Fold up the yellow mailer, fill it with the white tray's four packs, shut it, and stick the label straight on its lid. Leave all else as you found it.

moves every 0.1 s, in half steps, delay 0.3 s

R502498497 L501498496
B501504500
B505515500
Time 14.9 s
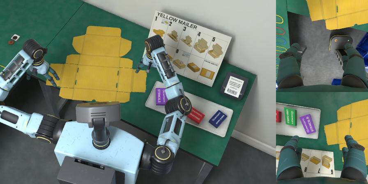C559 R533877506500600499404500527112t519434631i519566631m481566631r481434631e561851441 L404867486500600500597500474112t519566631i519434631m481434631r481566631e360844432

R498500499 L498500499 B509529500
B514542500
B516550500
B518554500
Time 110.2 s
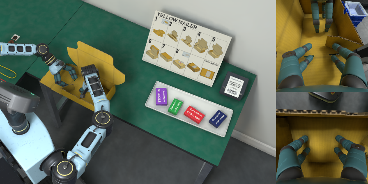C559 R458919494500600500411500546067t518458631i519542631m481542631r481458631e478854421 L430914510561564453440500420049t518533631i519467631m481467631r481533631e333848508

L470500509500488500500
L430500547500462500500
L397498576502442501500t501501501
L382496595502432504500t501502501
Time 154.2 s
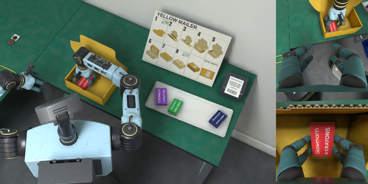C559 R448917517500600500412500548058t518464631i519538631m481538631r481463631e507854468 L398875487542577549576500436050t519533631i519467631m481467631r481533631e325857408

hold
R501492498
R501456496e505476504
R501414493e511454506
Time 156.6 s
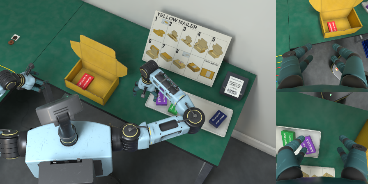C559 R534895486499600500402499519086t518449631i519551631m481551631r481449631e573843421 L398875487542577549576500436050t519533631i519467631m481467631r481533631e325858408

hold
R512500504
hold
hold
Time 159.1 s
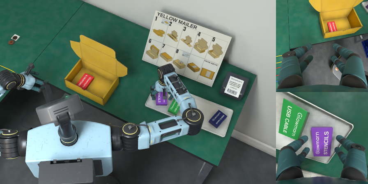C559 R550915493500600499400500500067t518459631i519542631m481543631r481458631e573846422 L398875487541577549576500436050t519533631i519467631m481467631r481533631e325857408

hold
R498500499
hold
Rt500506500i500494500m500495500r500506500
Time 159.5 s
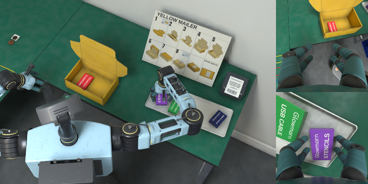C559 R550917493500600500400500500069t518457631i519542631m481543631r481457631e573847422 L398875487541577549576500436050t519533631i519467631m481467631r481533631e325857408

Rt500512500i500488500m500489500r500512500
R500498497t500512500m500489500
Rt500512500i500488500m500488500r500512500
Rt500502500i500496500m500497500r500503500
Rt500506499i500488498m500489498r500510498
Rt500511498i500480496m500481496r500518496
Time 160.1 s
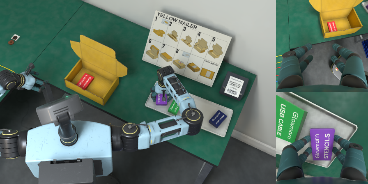C559 R550917493500600500400500500053t518466631i519536632m481536632r481465632e573847422 L398875487541577549576500436050t519533631i519467631m481467631r481533631e325858408

Rt500514497i500477495m500478495r500521495
Rm500480495
hold
R498496499
R498478499
R498454499
R497420498
R489396491500504500500
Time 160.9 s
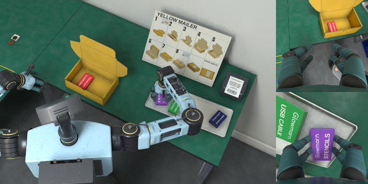C559 R550917493500600500400500500051t518467631i519535631m481534631r481466631e573847422 L398875487541577549576500436050t519533631i519467631m481467631r481533631e325858408

R456394475500516500500
R417406453500532500500
R379428433500546500500e503486500
R354444421499554502500e499490512
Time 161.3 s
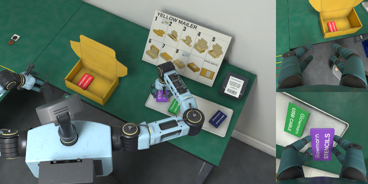C559 R548904492500600500400500502051t518467631i519535631m481534631r481466631e573844420 L398875487541577549576500436050t519533631i519467631m481467631r481533631e325857408

R338456418499558502500e491494534
R332464426499556502500e481498559
R331474459499546502500e460502596
R334482497499532502500e436506627
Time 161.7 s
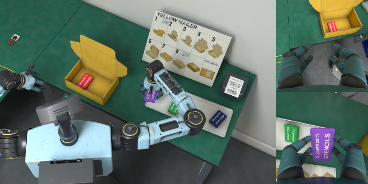C559 R528894482501600501404500527051t518467631i519535631m481534631r481466631e573843420 L398875487541577549576500436050t519533631i519467631m481467631r481533631e325857408

R340492535499520502500e413510643
R346498560e396510642
R349502572e385510631
R351504579e375508618
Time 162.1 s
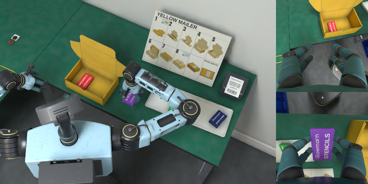C559 R504891480501600500411501546051t518467631i519535631m481534631r481466631e566843437 L398875487541577549576500436050t519533631i519467631m481467631r481533631e325857408

R350506581e364504605
R356510580e362504588
R380528569e380506566
R410552554
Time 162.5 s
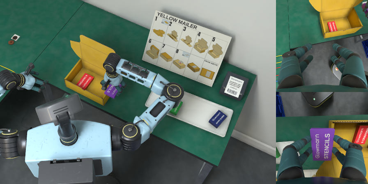C559 R481891492501600499412501548051t518467631i519535631m481534631r481466631e548844456 L398875487541577549576500436050t519533631i519467631m481467631r481533631e325857408

R447580535
R476596521
R493602512
R502598507
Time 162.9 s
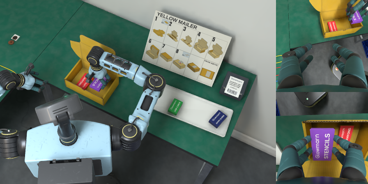C559 R466897501501600499412501548051t518467631i519535631m481534631r481466631e532846464 L398875487541577549576500436050t519533631i519467631m481467631r481533631e325857408

R503584502
R503566500
R501542498
R501522498
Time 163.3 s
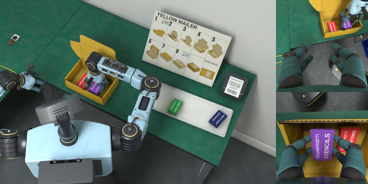C559 R465912503501600499412501548051t518467631i519535631m481534631r481466631e530853464 L398875487542577549576500436050t519533631i519467631m481467631r481533631e325858408

hold
hold
hold
hold
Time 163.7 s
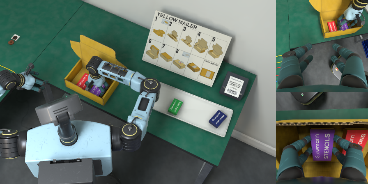C559 R465917503500600500412500548051t518467631i519535631m481534631r481466631e530855464 L398875487542577549576500436050t519533631i519467631m481467631r481533631e325858408

hold
hold
R504500498
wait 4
Rt500506499i500489498m500490498r500510498
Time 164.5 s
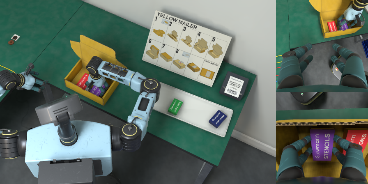C559 R465918503500600500412500548051t518467631i519535631m481534631r481466631e530855464 L398875487542577549576500436050t519533631i519467631m481467631r481533631e325858408

Rt500499500i500499500m500499500r500499500
Rt500498500i500502500m500502500r500498500
Rt500496500i500504500m500504500r500496500
Rt500490500i500510500m500510500r500491500
Rt500486500i500513500m500513500r500487500
Rt500491500i500509500m500509500r500490500
Ri500504500m500504500r500495500
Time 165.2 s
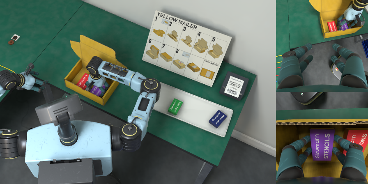C559 R465918503500600500412500548058t518463631i519538631m481537631r481463631e530855464 L398875487542577549576500436050t519533631i519467631m481467631r481533631e325858408

hold
hold
R500478497
R499438494
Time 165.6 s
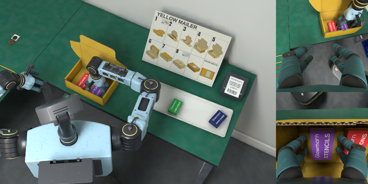C559 R465918503500600500412500548078t518453631i519548631m481547631r481453631e530855464 L398875487542577549576500436050t519533631i519467631m481467631r481533631e325858408

R500398490e506454505
R502370481e509442505
R524374466
R562400447
R601432429
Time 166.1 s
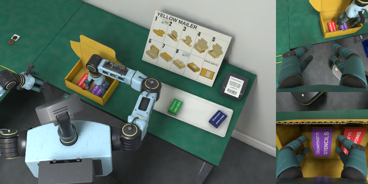C559 R465909503500600500412500548078t518453631i519548631m481547631r481453631e532850464 L398875487542577549576500436050t519533631i519467631m481467631r481533631e325857408

R634460417
R652476411
R660484407
R663488409
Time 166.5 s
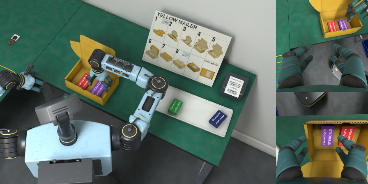C559 R473894495500600501412499548078t518453631i519548631m481547631r481453631e544845458 L398875487542577549576499435050t519533631i519467631m481467631r481533631e325857408

R668492413
R675498429
R681506454496498499500
R686514481
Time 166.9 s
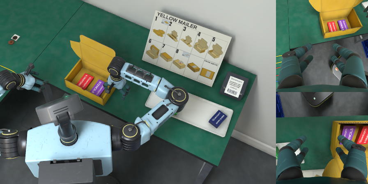C559 R497891482499600501412499548078t518453631i519548631m481547631r481453631e565844438 L398875487542577549576499435050t519533631i519467631m481467631r481533631e325857408

R685518501497498498500
R687522512
R686522516500498497500
R684524518500498497500
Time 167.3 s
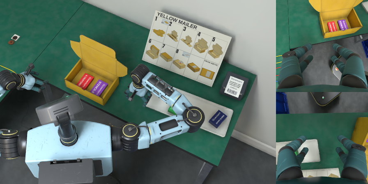C559 R524892475498600500412499547078t518453631i519548631m481547631r481453631e575842415 L398875487542577549576500435050t519533631i519467631m481467631r481533631e325857408

R684524518
R657520514
R606512507
R556506503
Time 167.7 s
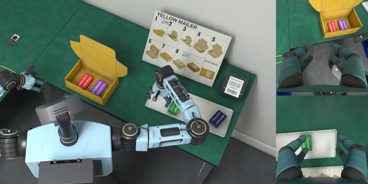C559 R552895478498600499411499546078t518453631i519548631m481547631r481453631e576840405 L398875487542577549576500435050t519533631i519467631m481467631r481533631e325857408

hold
hold
hold
hold
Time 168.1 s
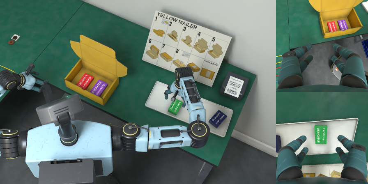C559 R568898480499600499411499546078t518453631i519548631m481547631r481453631e576839404 L398875487541577549576500436050t519533631i519467631m481467631r481533631e325857408

R498524499t500505500i500496500m500495500r500505500
R497550500501500498500
R496570499t500505500
R497574500i500496500r500503500
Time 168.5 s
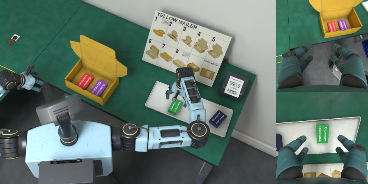C559 R569899480500600499411500546075t518455631i519546631m481545631r481454631e576839404 L398875487541577549576500436050t519533631i519467631m481467631r481533631e325857408

R498568499t500504500i500495500m500494500r500506500
R498558499t500501500i500498500m500499500r500501500
R498550499
R498542499t500499500
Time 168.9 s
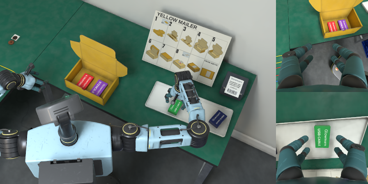C559 R568909480500600500411500546067t518459631i519542631m481542631r481458631e576840405 L398875487541577549576500436050t519533631i519467631m481467631r481533631e325857408

R500528497t500499500
hold
hold
hold
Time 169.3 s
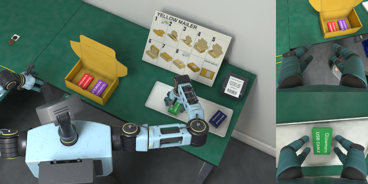C559 R568916480500600500411500546066t518459631i519541631m481541631r481459631e576841407 L398875487541577549576500436050t519533631i519467631m481467631r481533631e325857408

R497500498
hold
Rt500506500i500495500m500494500r500506500
Rt500512500i500489500m500488500r500512500
Rt500512500i500489500m500488500
Rt500512500i500489500m500488500r500512500
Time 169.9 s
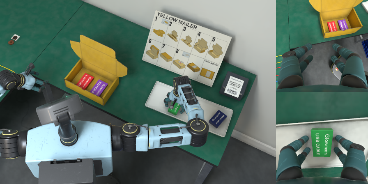C559 R568917480500600500411500546065t518460631i519541631m481541631r481459631e576841407 L398875487541577549576500436050t519533631i519467631m481467631r481533631e325857408

Rt500512500i500488500m500488500r500512500
Rt500503500i500494499m500495499r500505499
Rt500507498i500486497m500487497r500512497
Rt500512496i500478494m500479494r500519494
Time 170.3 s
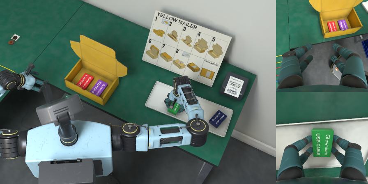C559 R568917480500600500411500546045t518471632i519533632m481531632r481470632e576841407 L398875487541577549576500436050t519533631i519467631m481467631r481533631e325857408

Ri500478494m500479494r500520494
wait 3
R501494498
R501478498
R498454499
R496422499
R485396496500502500500
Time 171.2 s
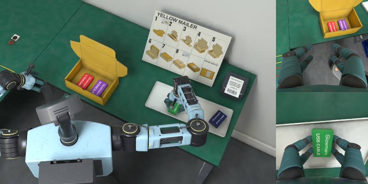C559 R568917480500600500411500546044t518471631i519531632m481530631r481470631e576841407 L398875487541577549576500436050t519533631i519467631m481467631r481533631e325857408

R451396492
R407412485
R364436479
R336454475
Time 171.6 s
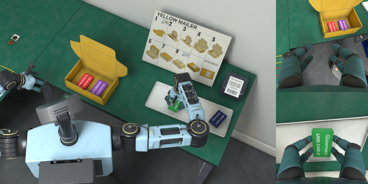C559 R567906480500600500412500547043t518471631i519531632m481530631r481470631e576839404 L398875487541577549576500436050t519533631i519467631m481467631r481533631e325857408

R320466473
R313472473500502500500
R309474477
R309476484e466528628
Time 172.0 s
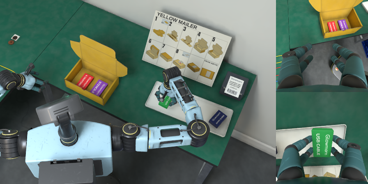C559 R548896478501600500412501547043t518471631i519531632m481530631r481470631e576840408 L398875487541577549576500436050t519533631i519467631m481467631r481533631e325857408

R315482509
R323490534
R335496558
R344500573
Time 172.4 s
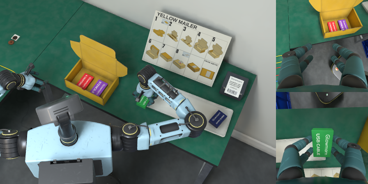C559 R519892475502600500412501548043t518471631i519531632m481530631r481470631e572844425 L398875487541577549576500436050t519533631i519467631m481467631r481533631e325857408

R349502579
R352502582
R353504583
R353504583
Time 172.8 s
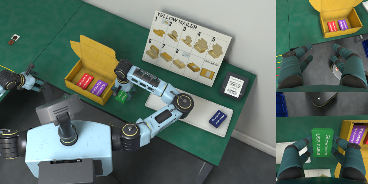C559 R492891486502600499412502548043t518471631i519531632m481530631r481470631e556848448 L398875488541577549576500436050t519533631i519467631m481467631r481533631e325857408

R355504584e352494572
R356504583e347488558
R362508582e347486543
R371518577e348490528
